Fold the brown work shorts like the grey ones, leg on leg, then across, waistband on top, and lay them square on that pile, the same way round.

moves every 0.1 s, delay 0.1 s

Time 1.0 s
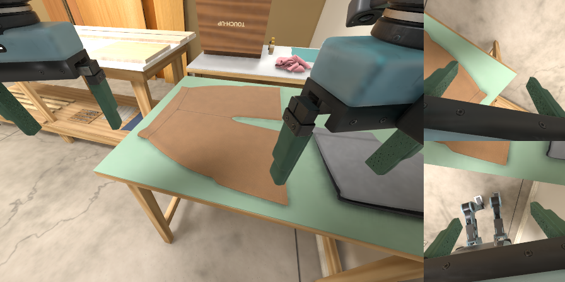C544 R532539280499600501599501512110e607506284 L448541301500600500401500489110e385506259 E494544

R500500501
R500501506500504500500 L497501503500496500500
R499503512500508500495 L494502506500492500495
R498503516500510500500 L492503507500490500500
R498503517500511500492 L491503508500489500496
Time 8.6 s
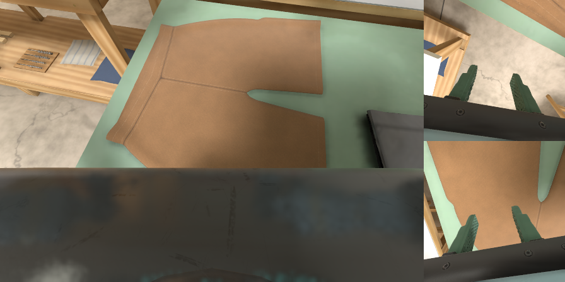C569 R539546354500600500501500400055e587505295 L424546349500600499501499400054e389504281 E500569

E476417
E472403
E474410
E482437
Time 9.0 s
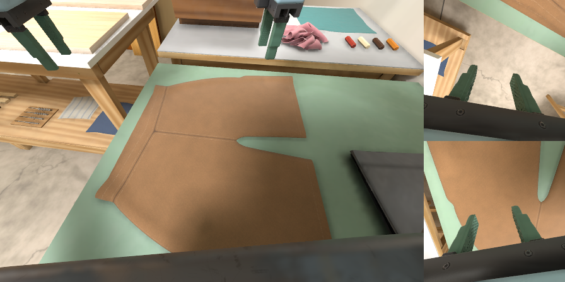C552 R529550353500600500510500400055e581510298 L415550337500600500510499400054e386509267 E495552

hold
hold
hold
hold
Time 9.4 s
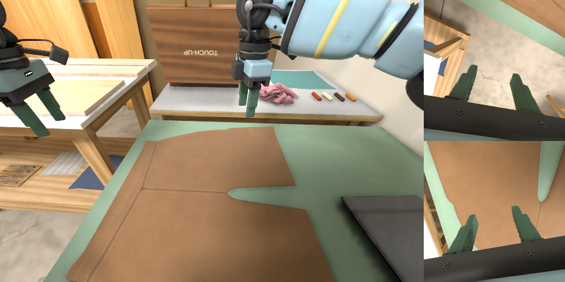C540 R521554352500600500516500401055e577514300 L409554329501600500516499401054e384513257 E492539

hold
hold
R506501504500501500500 L506501504500501500500
R513503508500503500500 L513503508500503500500
R517506511500504500500 L518505511500504500500
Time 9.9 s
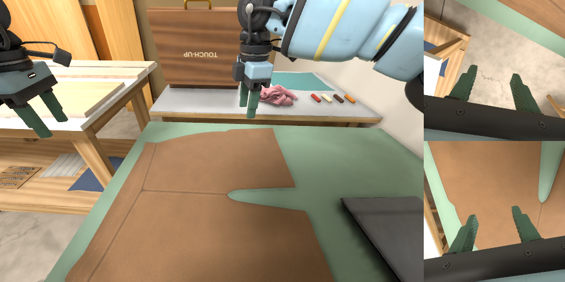C539 R523554353500600500515500401055e578514301 L410554330501600500515500401054e385513258 E491539

R518507513500504500500 L519506513500504500500
R519508514500504500500 L520508514500504500500
R520509514500504500500 L521509514500504500500
R521511515500505500500 L522511515500505500500
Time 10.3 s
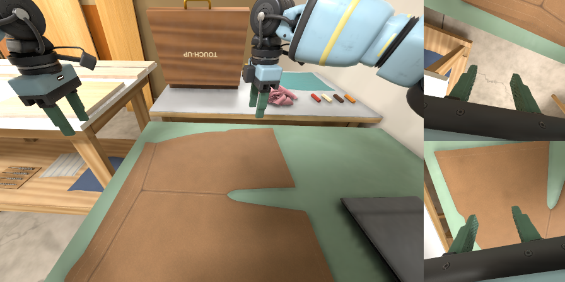C539 R530557358500600500509500400055e580516301 L417557335501600499509499400054e390514263 E491539

R521512515500505500500 L522512516501505500500
R520514516500506500500 L522514516501505500500
R518515516501506500500 L520515515500506500500
R517516515501504500500 L519517515500505500500
